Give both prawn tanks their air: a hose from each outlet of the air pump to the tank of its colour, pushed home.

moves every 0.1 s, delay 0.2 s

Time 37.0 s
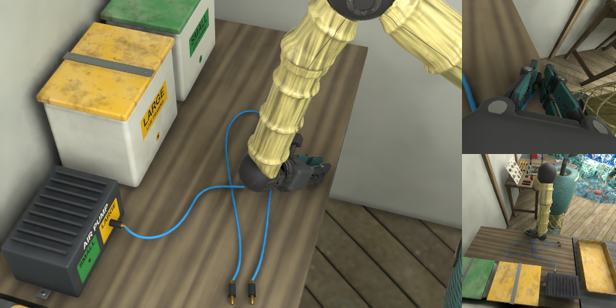C548 R552778488562557553565500424014e552630453

R490472503498485502500
R489479504498483503500
R490489504498482502500
R490494503497481502500e511487491
R490495503497481502500e512486492
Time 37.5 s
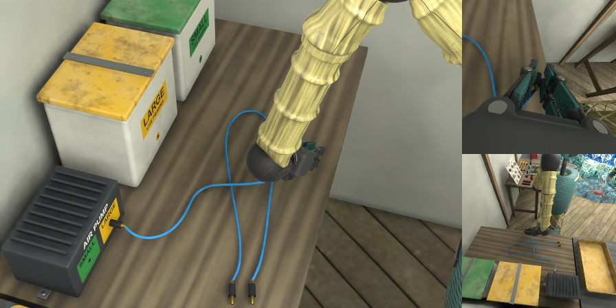C548 R547766490546561565581500442014e561618448

R491495503497482502500e513487499
R492495502496482502500e515488515
R490495503496481501500e515487515
R491496504496481501500e513488505
R490496502497481501500e512489498
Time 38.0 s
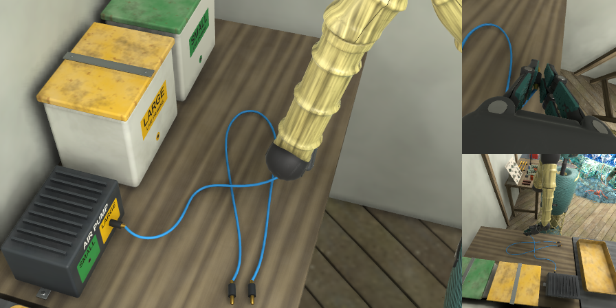C548 R542763492520566572596500473014e567612447

R490495501497481501500e512489500
R490496502498482500500e513491519
R489496503498482500500e513493527
R489498503498481500500e511494519
R488497502499480501500
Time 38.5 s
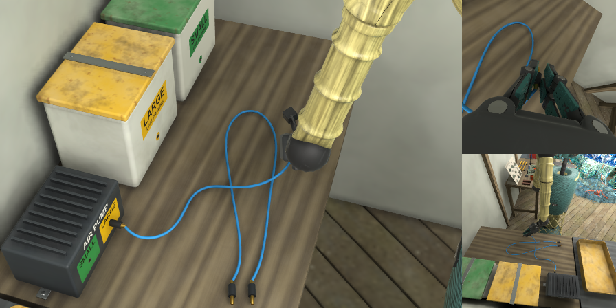C548 R537761493495570571600499508014e574606451

R488498500500481501500e509497518
R487499501500481500500e511501542
R487500502501481500500e514506561
R487501502501481501500e515511568
R485501501502481502500e514514561
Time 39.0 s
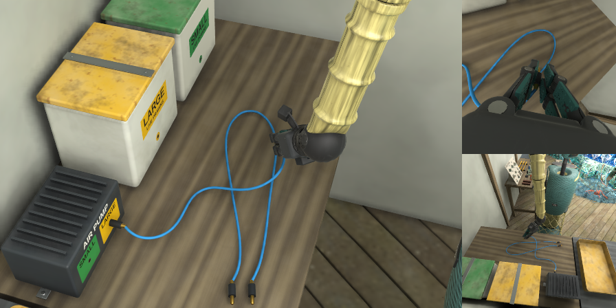C548 R530760494470571564591499542014e580604464

R484501500503481503500e510513546
R483502500503481504500e510517547
R481503501503482504500e509520546
R478504503503482504500
R475506503504482505500
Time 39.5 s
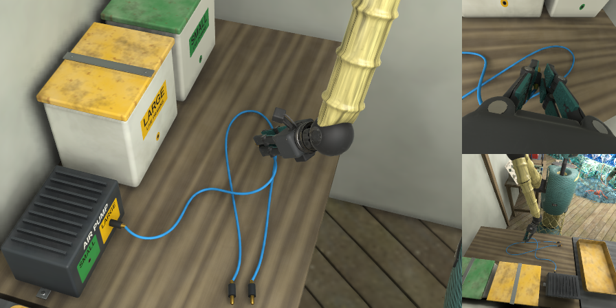C548 R521761494447566553571500571014e586611493

R470506503504482506500
R465507504504483507500e496525527
R461509507504484508500e493528526
R459510507504486509500e491530525
R466508506502490507500e492526520
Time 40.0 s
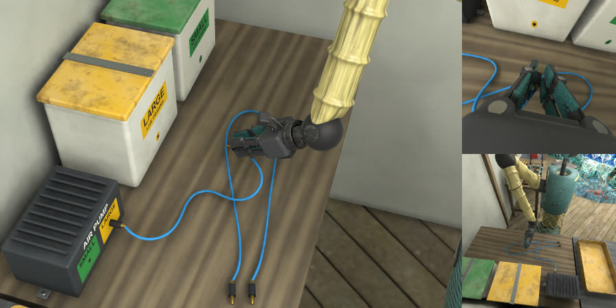C548 R505764496426557537544500590014e586622509

R477506505501494505500e494518513
R489503503501497503500e497510507
R497501501
hold
hold
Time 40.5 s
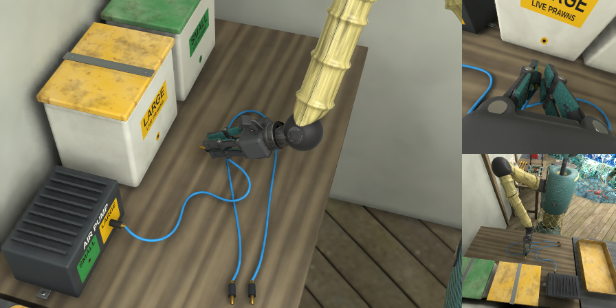C548 R492768498417548528532500595014e583633518

R492500502
R483500505
R475500508e493504497
R470499510e492505496
R468499511500499501500e491505496
R469499510
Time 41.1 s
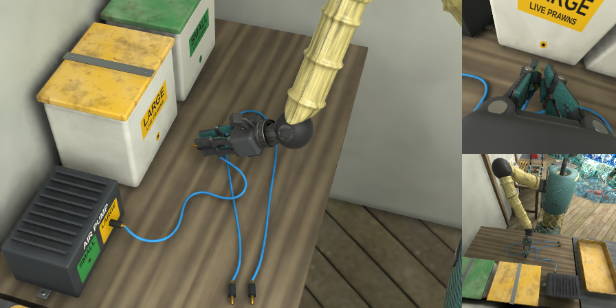C548 R486768500417548528532500595014e581634517

R476499508
R483499506
R489498504
R491499502
R492500502
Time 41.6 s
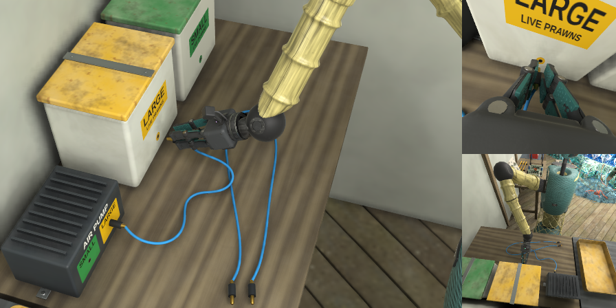C548 R472767505416547527531500595014e577637516

R492500502
R493500502
R492499502e496500496
R492499503
R493499502
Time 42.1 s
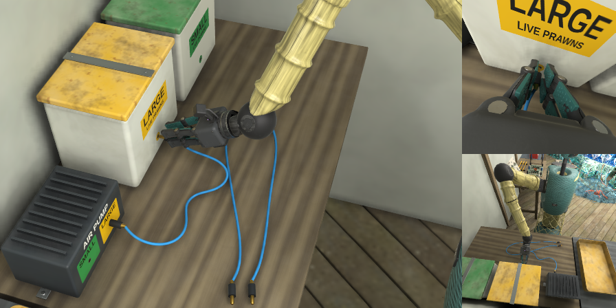C548 R467767507416547527531500595014e576638516

R495499501
hold
hold
R498500500
R501500499501500501510
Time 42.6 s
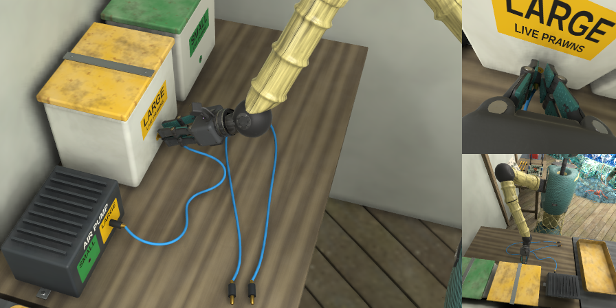C548 R465767507417548527531500595014e575638514

R501499499500500501507
hold
R501500500
R502501499500500499500
R506503497498499494500
